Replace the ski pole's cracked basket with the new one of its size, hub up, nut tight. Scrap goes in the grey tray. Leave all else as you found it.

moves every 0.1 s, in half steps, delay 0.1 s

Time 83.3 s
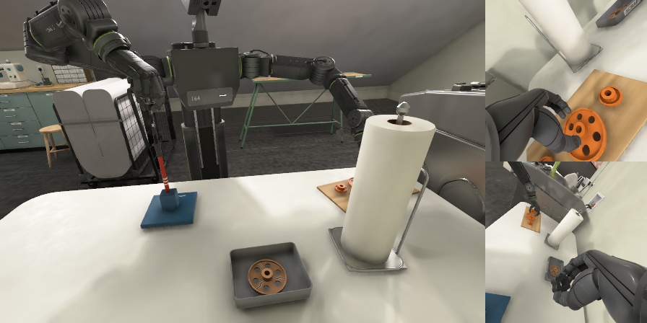C527 R448526380500600500595500469019t514523605i520556606m505553605r491536547l482535543e366491429 L607606428500600500488500599038t513486605i520435605m505435605r492466556l482467550e586524513

L497530501
hold
L499504502
Rt501510498
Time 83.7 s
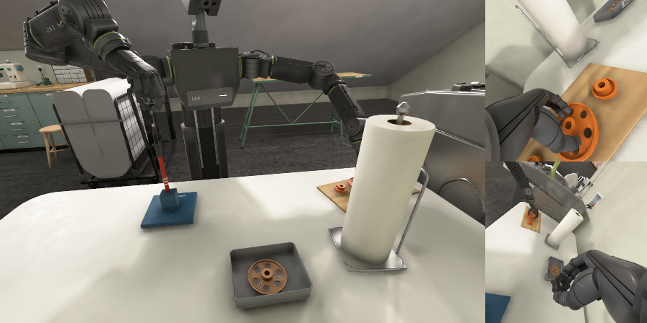C527 R448526380500600500595500469019t514523605i520556606m505553605r491536547l482535543e366491429 L607613428500600500488500599038t512486605i520435605m505435605r492466556l482467550e585528511

hold
hold
Lt500494500i500505500m500505500
hold
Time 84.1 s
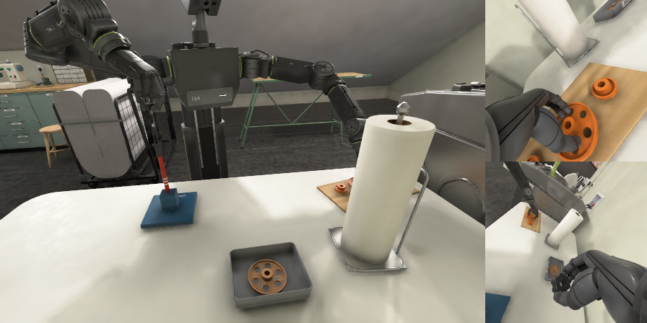C527 R448526380500600500595500469019t513523605i520556606m505553605r491536547l482535543e366491429 L607613429500600500488500599038t512486605i520435605m505435605r492466556l482467550e585528511

Li500505500m500505500
Lt500495500i500505500m500506500
Lt500496500i500505500m500505500
Lt500496500i500505500m500506500
